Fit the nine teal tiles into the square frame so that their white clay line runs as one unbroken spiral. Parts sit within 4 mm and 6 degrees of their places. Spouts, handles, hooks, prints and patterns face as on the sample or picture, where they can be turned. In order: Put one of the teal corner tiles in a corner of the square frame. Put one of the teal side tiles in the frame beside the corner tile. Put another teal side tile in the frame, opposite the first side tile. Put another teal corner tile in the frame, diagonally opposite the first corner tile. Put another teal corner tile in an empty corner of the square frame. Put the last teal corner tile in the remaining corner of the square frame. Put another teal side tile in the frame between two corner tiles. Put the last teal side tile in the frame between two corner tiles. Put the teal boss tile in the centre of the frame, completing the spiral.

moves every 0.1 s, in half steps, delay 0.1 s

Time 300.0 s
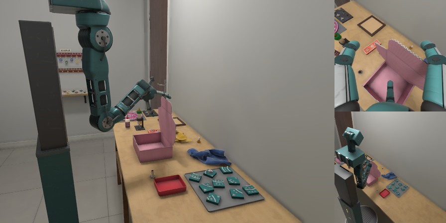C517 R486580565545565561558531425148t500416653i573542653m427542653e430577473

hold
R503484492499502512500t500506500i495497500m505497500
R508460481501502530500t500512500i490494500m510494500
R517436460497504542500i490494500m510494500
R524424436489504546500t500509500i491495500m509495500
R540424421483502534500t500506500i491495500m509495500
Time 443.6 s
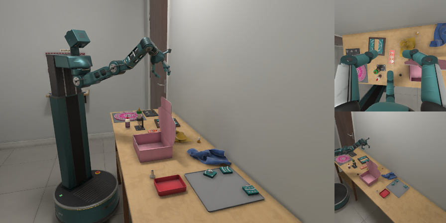C517 R496540608538589528478537410066t500458652i536521652m464521653e421532600

B500500472
R498500496 B500500463
B500500455
R498500496 B500500448
B500500441
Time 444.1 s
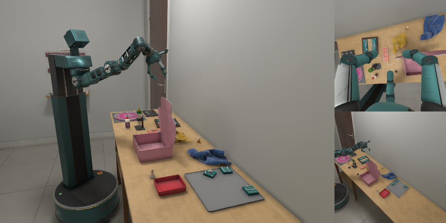C517 R490540587541589523467537413066t500458652i536521652m464521653e416532591

B500500435
R497498499 B500500428
B500500424
R497500497 B500500420
B501500418
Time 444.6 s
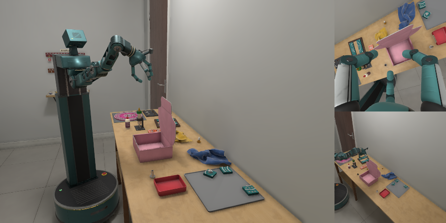C517 R470540549545589512446537425066t500458652i536521652m464521653e399532572

B501500416
B500500416
B500500416
B500500419
B500500421
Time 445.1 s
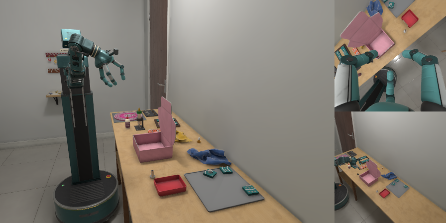C517 R434540511546589497426537445066t500458652i536521652m464521653e374532554

B500500424
B500500429
R502500501 B500500436
B500500442
B501500449
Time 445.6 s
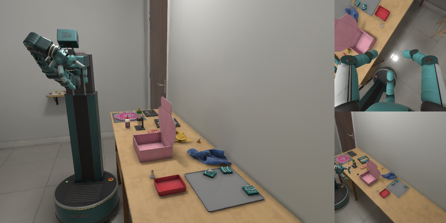C517 R395540489544588486414538466066t500458652i536521652m464521653e347532546

B501500457
R502500500 B500500466
B500500474
R504498502 B500500483
R504500502
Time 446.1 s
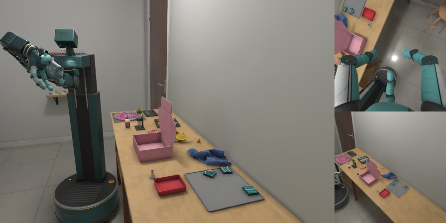C517 R373540482542588480410538478066t500458652i536521652m464521653e333532545

R504500500 B502500501
B507500507
B514500511
B520501516
B526501520
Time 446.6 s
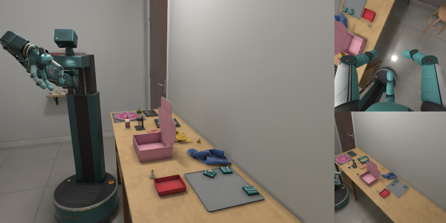C517 R376540479542588480410537476066t500458652i536521652m464521653e333532542

B532501523
R502502498 B537501525
B542501530
B547502535
B552502540
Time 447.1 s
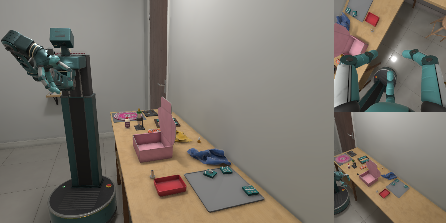C517 R393540466544588484413537467066t500458652i536521652m464521653e343532525

B556502542
R504502499 B560502544
B563503549
B566503552
B569504553
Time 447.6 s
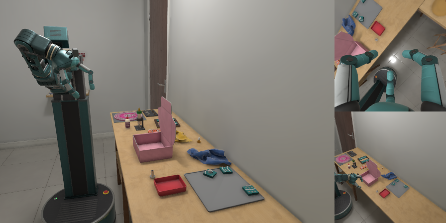C517 R423540447546588492420537453066t500458652i536521652m464521653e363533498

B571504554
B574504555
B574504555
B575504557
B576504558
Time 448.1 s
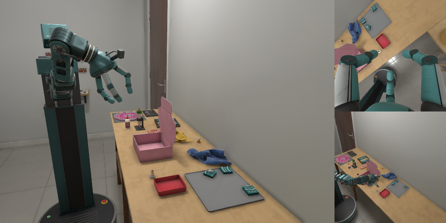C517 R464540432547588502431537438066t500458652i536521652m464521653e394533470

B576504557
B575505558
B573504556
B572504553
B570504552
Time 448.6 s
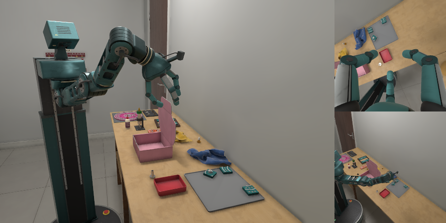C517 R509541425545589512446537425066t500458652i536521652m464521653e432533448

B567504551
B565504548
B562503545
B558503542
B553503539
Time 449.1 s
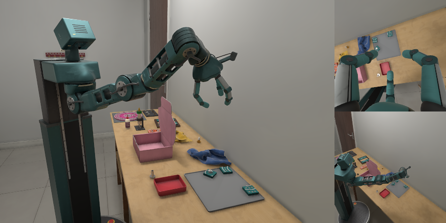C517 R548541427542589520461537416066t500458652i536521652m464521653e469533435

B549502536
B544502529
R497498499 B538501526
R497498499 B533501523
B528501518
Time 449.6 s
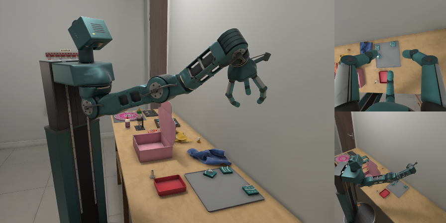C517 R575541433539589525472537411066t500458652i536521652m464521653e497532431

R496498500 B523501514
B516501508
B510500505
hold
hold
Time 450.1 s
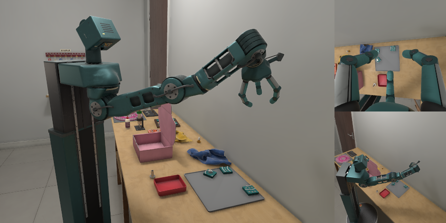C517 R584541435538589527476537410066t500458652i536521652m464521653e509532429

hold
hold
hold
hold
hold
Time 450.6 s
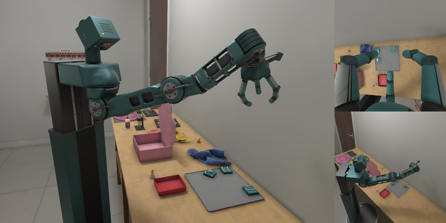C517 R584541435538589527476537410066t500458652i536521652m464521653e509532429

hold
hold
hold
hold
R518522516495494493500
R536546532489490485500
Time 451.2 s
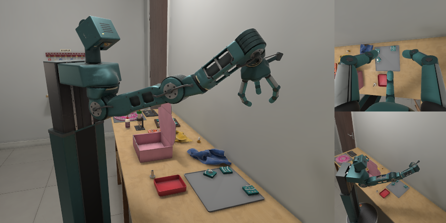C517 R584541435538589527476537410066t500458652i536521652m464521653e509532429

R545578539485486480500
R541598534484482479500
R532614528484480479500
R522618521486480478500
R516622517486480478500
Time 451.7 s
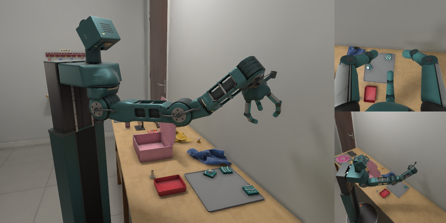C517 R594561444549584522495528404066t500458652i536521652m464521653e516557434

R512624517485480476500
R509626516483478475500
R506624513480476474500
R502622510478474475500
R500622509477474477500
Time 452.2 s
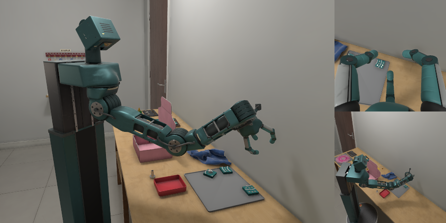C517 R597594448563575521518511402066t500458652i536521652m464521653e512588438

R500622509474472481500
R502620510469470485500
R507608512466470493500
R510592513463472501500
R510568513465476504500
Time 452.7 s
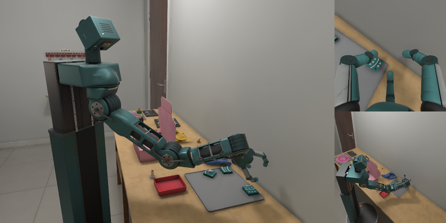C517 R598625450569569520543483411066t500458652i536521652m464521653e506603443

R506548513470480506500
R503528507483490505500
R501516502
hold
R499502498500500500500
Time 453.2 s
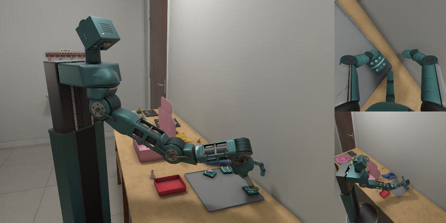C517 R599638453564575514556467424066t500458652i536521652m464521653e509600447

hold
hold
R500512500
R499526498
R499532498
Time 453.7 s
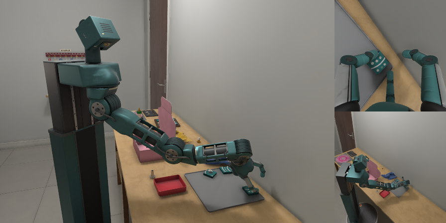C517 R599640452564576514556467424066t500458652i536521652m464521653e509600447

R499530498
R500520500
R500512500
hold
hold
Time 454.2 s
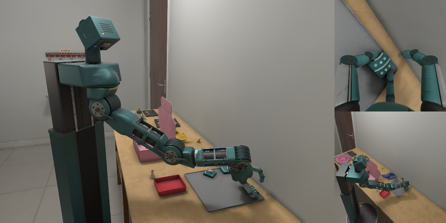C517 R599645452564575514556467424066t500459652i536521652m464521653e508601447

Rt500502500i498499500m503498500
R500500500t500508500i493496500m508496500
Rt500502500i499499500m502499499
Rt500507498i491495498m510495497
Rt500512497i485491495m516490494
Rt500517495i480488492m521488492
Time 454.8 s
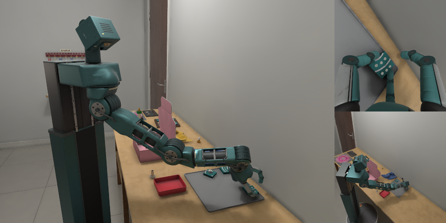C517 R599645452564575514556467424055t500463652i530517652m469518652e508601447

R500498500i485491494
R500488500t500518494i490494496m521488492
R500476500i496498499
R500464500i499499500
R500460500
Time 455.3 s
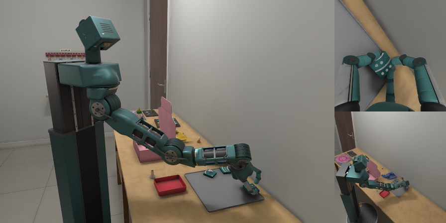C517 R599642452564575514556467424038t500464652i511506645m470517652e509601447

R500472500
hold
hold
hold
R499474492510516502500
R498444486517536504500
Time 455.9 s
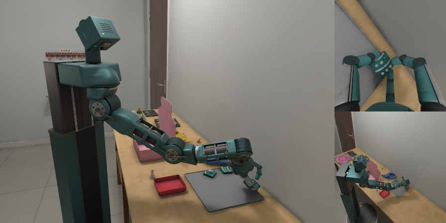C517 R599637452564575514556467424039t500464652i511506645m470517652e509600447

R492420482521550508500
R487406486522556510500
R488396492516560511500
R491392504507564512500
R487388521502566504500
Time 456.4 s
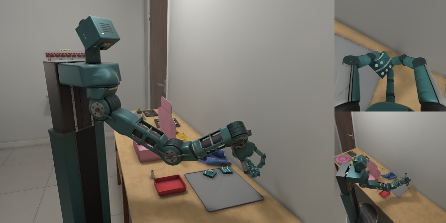C517 R597617448562579499519484403039t500464652i511506645m470517652e509600447

R484388538494564492500
R477398552487562484500
R475408557479562483500
R468418557478562484500
R464422557477562486500
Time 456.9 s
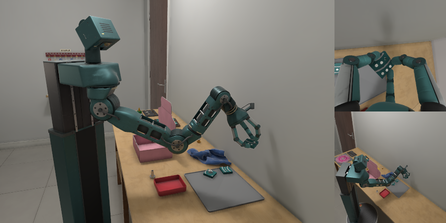C517 R592589457556573460462479410039t500464652i511506645m470517652e514596465

R457426560484564487500
R451422567493566488500
R454424579509564490500
R460428589521560489500
R464432597522550490500m520487493
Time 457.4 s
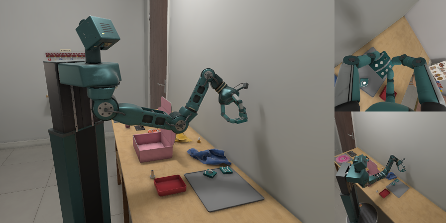C517 R580568473529564429417480448039t500464652i511506645m470517652e514583493

R462434604515538494500m520487493
R460438609503522497500m520487493
R461442615494506501500m520487492
R460450618491490504500m520487492
R457454617492480506500m520487492
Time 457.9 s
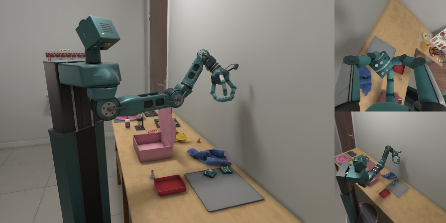C517 R570552501512569429405488472039t500464652i511506645m470517652e508557513

R453462617497472503500m520487492
R447468615503468503500m520487492
R443474614511464504500m520487492
R440476613516462506500m520487492
R440480613520458506500m520487492
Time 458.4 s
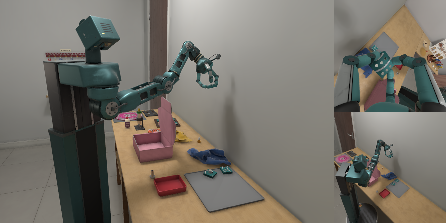C517 R557542533527569433415485450039t500464652i511506645m470517652e494545528

R441484611526458509500m520487492
R444490603526456510500m520487492
R452494591526458510500m520487492
R461496571524464509500m520487492
R469496553518474507500m520487492
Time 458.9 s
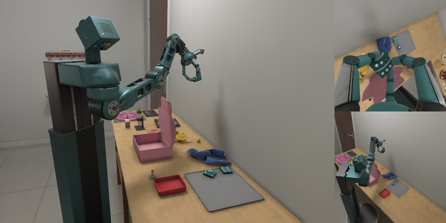C517 R543539562542583463442493419039t500464652i511506645m470517652e484541535

R483498527511486504500m520487492
R495500509m520486492
Rm520486492
Rm520486492
Rm520486492
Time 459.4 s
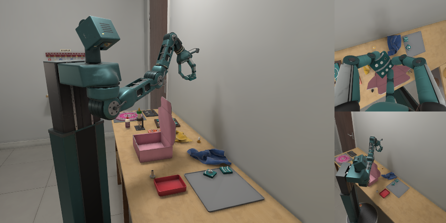C517 R538538570543587476452499412039t500464652i511506645m470517652e483541535

Rm520486492
Rm520486492 B499500499
Rm520486492 B494500495
Rm520486492 B488500490
Rm520486492 B481500484
Rm520486492 B474500479
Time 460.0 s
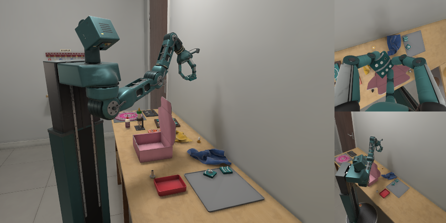C517 R538539569542587475451499413039t500464652i511506645m470517652e482541536

Rm520486492 B468501473
R498498501m520486492 B462501468
Rm520486492 B457501464
Rm520486492 B451502460
R497500502m520486492 B447502455
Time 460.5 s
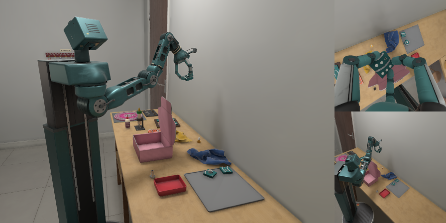C517 R532538566540587471443499418039t500464652i511506645m470517652e473541539

R497500499m520486492 B442503453
Rm520486492 B438503450
Rm520486492 B435503447
Rm520486492 B432504445
Rm520486492 B429504442
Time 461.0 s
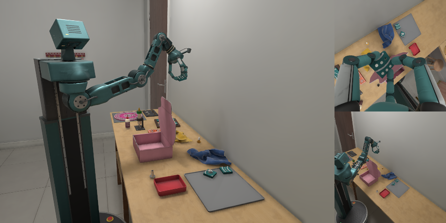C517 R521538563534587464429499430039t500464652i511506645m470517652e459541547

Rm520486492 B427504441
Rm520486492 B426504440
Rm520486491 B425505438
Rm520486491 B425505438
Rm520486492 B426505441
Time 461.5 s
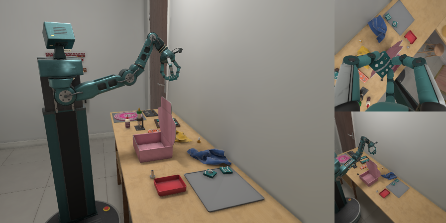C517 R507538561525587457415499448039t500464652i511506645m470517652e443541560

Rm520486492 B427504442
Rm520486492 B428504443
Rm520486492 B430504443
Rm520486492 B433504445
Rm520486492 B436504449
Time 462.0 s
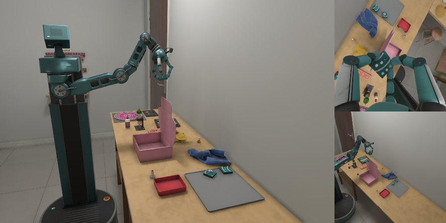C517 R493538564515587453405499468039t500464652i511506645m470517652e430541577

Rm520486491 B440503452
Rm520486491 B444503456
Rm519485491 B449503459
Rm519485492 B454502463
R500500498m519485492 B460502469
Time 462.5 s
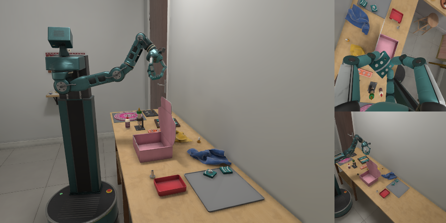C517 R483538568506587451401499485038t500464652i511506645m470517652e423541592

Rm519485492 B465502473
Rm519485492 B471501478
R500500498m519485492 B478501485
Rm519485492 B485501490
R500500498m519485492 B491501493
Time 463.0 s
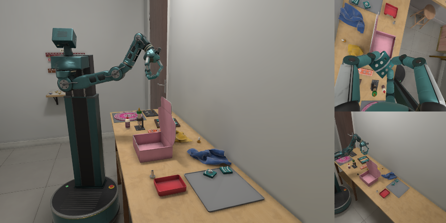C517 R478538572501587451400499495038t500464652i511506645m470517652e420541601

Rm519485492 B496501498
Rm519485492 B499501506
R500500498m519485492 B498501516
Rm519485491 B496501528
Rm519485491 B494501541
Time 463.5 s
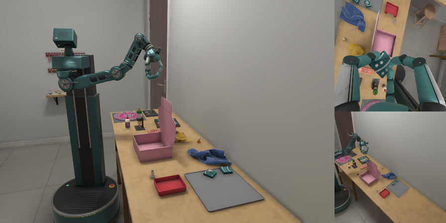C517 R478538575502587451400499494038t500464652i511506645m470517652e420541605

R501498506m519485492 B493500552
R501500506m519485492 B492500562
R499500504m519485492 B491500569
Rm519485492 B490500576
Rm519485492 B489500581
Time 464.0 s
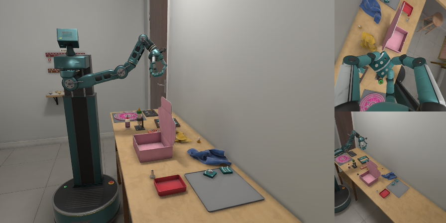C517 R485538607511587452403499475038t500464652i511506645m470517652e423541625

Rm519485491 B488500584
Rm519485491 B488500585
R499498502m519485492 B489500585
Rm519485492 B489500583
Rm519485492 B489500578
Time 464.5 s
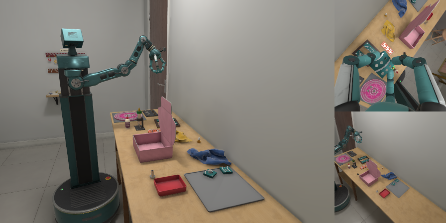C517 R484538657524587457414499449038t500464652i511506645m470517652e419541655

Rm519485491 B490500571
R499500499m519485491 B491500563
Rm519485491 B492500553
Rm519485492 B494500543
R502500496m519485492 B496501531
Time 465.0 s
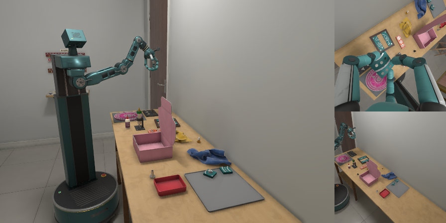C517 R473538695534587464429499430038t500464652i511506645m471517652e410541678

Rm519485492 B497501518
R501500494m519485491
R501498494m519484491
Rm519484491
Rm519484492
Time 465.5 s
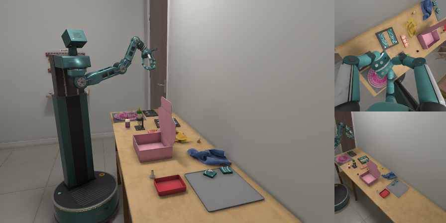C517 R468538704536587466433499425038t500464652i511506645m471517652e407541684

Rm519484492
Rm519484491
Rt500517495m519484491
Rm519484491
Rm519484491
